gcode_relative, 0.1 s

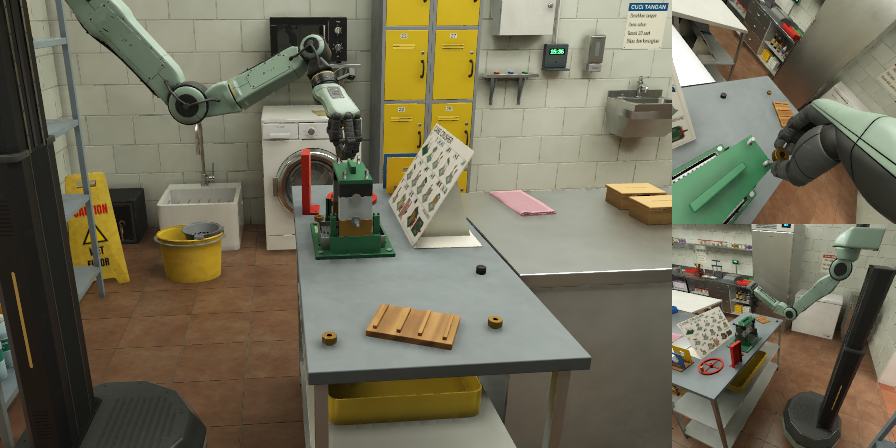R 721 -119 1131, 0 0 -100, 38 -92 0, 20, tips 19 35 149, 31 73 150, 8 74 150, -13 52 68. Base. Camera 600 -1578 1460, 6 94 -33, 100 -7 0

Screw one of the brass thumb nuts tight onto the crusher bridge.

G91 G1 X0.7 Y0.4 Z-4.9 A0.0 B0.0 C0.0 S4.9
